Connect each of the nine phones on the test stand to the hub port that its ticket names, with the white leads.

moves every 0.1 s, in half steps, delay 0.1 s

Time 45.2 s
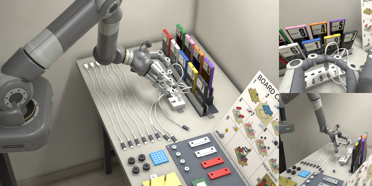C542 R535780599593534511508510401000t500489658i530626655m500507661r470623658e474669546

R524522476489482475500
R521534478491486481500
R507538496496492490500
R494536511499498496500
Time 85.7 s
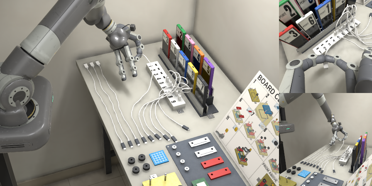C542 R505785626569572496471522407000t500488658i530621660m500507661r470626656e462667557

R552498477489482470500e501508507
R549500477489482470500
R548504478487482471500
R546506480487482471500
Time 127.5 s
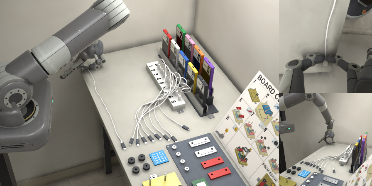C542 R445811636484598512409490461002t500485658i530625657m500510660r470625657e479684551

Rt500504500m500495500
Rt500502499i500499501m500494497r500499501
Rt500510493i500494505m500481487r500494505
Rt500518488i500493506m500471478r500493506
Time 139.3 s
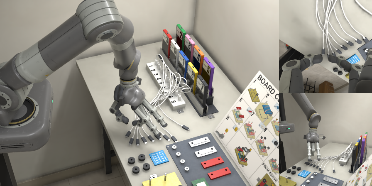C542 R494799539504599483590489458015t500480658i530625656m500518660r470625657e476653492

hold
R499534511499506501500
R499564520499512501500
R501558516
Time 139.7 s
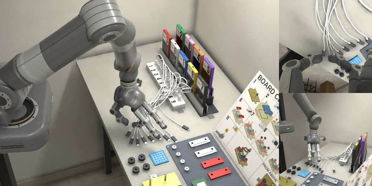C542 R494804540502598483589490455015t500480658i530625656m500518660r470625657e478655493

R500530506
R491514502
R488508505
R493504504
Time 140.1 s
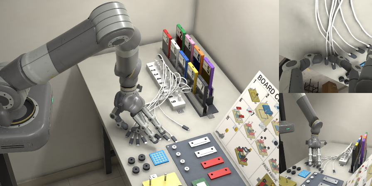C542 R493811542502598483588490453015t500480658i530625656m500518660r470625657e483662498

Rt500500501
hold
R500500500
Rt500501501m500497500
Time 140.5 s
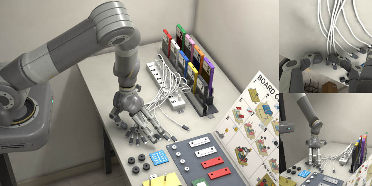C542 R492811542502598483588490454014t500481657i530625656m500518660r470625657e483662499

Rt500504501m500495500
hold
R500502500t500504500m500495500
Rt500504500m500495500
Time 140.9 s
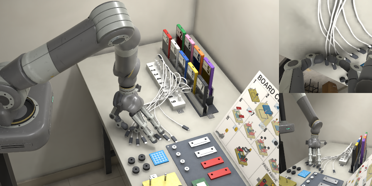C542 R492811543502598483588490454007t500484658i530625656m500514660r470625657e483661499

Rm500495500
Rt500504500m500495500
Rt500504500m500495500
Rt500504500m500495500
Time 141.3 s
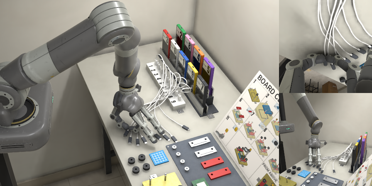C542 R492811543502598483588490454000t500487658i530625656m500509660r470625657e483661499

Rt500501499i500499501m500496498
Rt500510494i500494505m500483490r500495504
Rt500517488i500493506m500473480r500493506
Rt500520485i500493506m500469475r500493506
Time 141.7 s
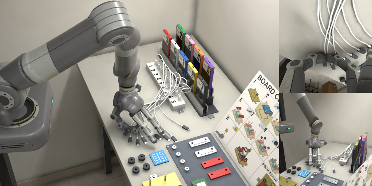C542 R492811542502598483588490454000t500488658i530622659m500509660r470623659e483661499

Rt500519486i500492506m500469476r500492506
Rt500517488i500492506m500472479r500492506
Rt500515490i500503497m500474482r500504497
Ri500516486r500512490
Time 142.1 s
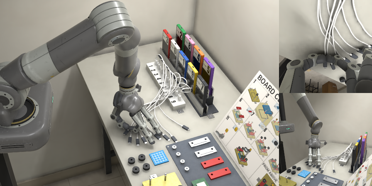C542 R492811542503598483588489453000t500489658i530615664m500508660r470614666e483661499

Rt500515489
Ri500513488
Ri500501499
Ri500497503
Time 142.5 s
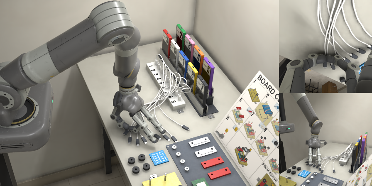C542 R492811542503598483588489454000t500489658i530631651m500508660r470626656e483661499

hold
hold
hold
hold
R501482504502504496500
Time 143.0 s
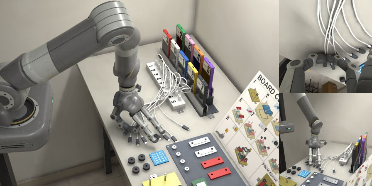C542 R492811542502598483588490454000t500489658i530628654m500508660r470626655e483661499

R504462507505508490500
R509450516509512483500
R516446526513516475500
R524444535513518472500e448446520
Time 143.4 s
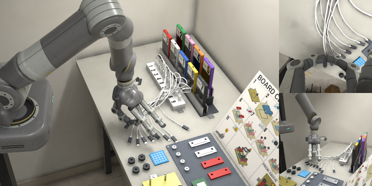C542 R494802545511599487583484446000t500489658i530627654m500508661r470626655e478654499

R530444545514518471500e452454524
R538446552516516470500
R542446559514514471500
R546446566514514471500
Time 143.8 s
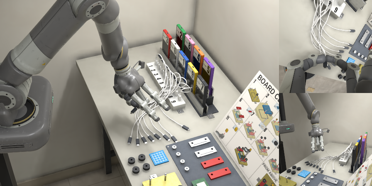C542 R502790556532595495570473434000t500489658i530627654m500508661r470626655e467643505

R549446569516512470500
R552446569517510468500
R553450571517510468500e493500528
R554452572520510468500e503508527
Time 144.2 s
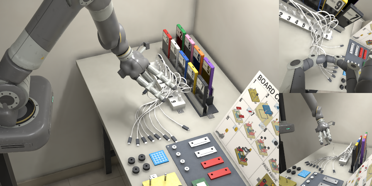C542 R514778571552585502556467424000t500489658i530627654m500508661r470626655e460639513

R554454572520508468500
R552456569520506468500
R552462566523504469500
R551466562524502470500
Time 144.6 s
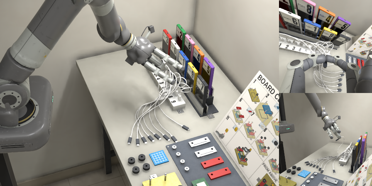C542 R526767587571570510544468416000t500489658i530627654m500508661r470626655e461642519

R548470556524502470500
R544474552526502472500e533536522
R541480549527500473500e537542520
R539486543527500473500e536546522
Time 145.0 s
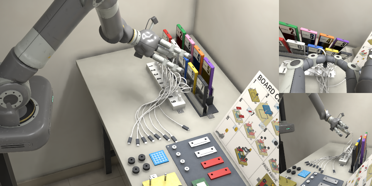C542 R537760601584550520536476410000t500489658i530627654m500508661r470626655e466648525

R535490539527500473500
R532494533528500475500
R528500528530500476500
R526508523531500475500
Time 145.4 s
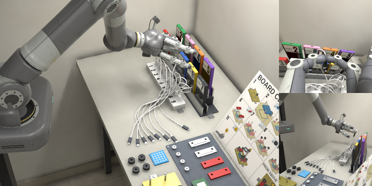C542 R545757609592529528532489406000t500489658i530627654m500508661r470626655e474658530

R522512518530500476500
R515514514522500483500
R512514508515500489500
R506508503507500493500
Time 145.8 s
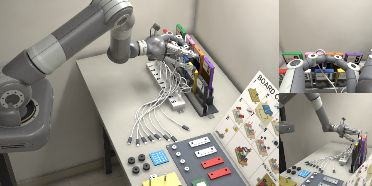C542 R549759613594509532531502405000t500489658i530627654m500508661r470626655e481671534

hold
hold
hold
hold
hold
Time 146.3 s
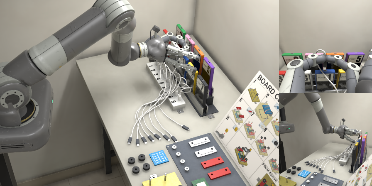C542 R549760614595507532532504405000t500489658i530627654m500508661r470626655e483674535

R499510499500498500500
R496520498499494501500
R496514498
R499502499
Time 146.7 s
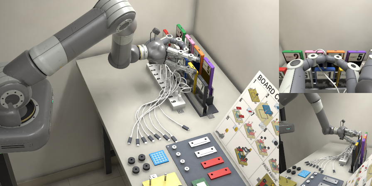C542 R549763614594508534534503406000t500489658i530627654m500508661r470626655e483675535

hold
hold
R503502500
R504506502
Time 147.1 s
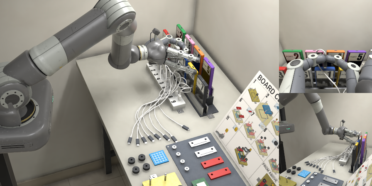C542 R549763614594507534534503406000t500489658i530627654m500508661r470626655e483675535

R506506503
R504506502
R503508500
R500512500
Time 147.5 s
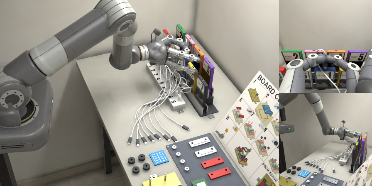C542 R550763614594507534534503406000t500489658i530627654m500508661r470626655e484676535

R497514497
R493516495
R492522494
R492526494i500499501
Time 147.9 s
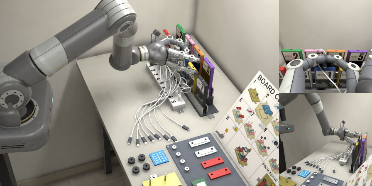C542 R550764614594506534534503406000t500489658i530627654m500508661r470627655e484677536

R492530494500500503500
R492532494r500499501
hold
Rr500498502
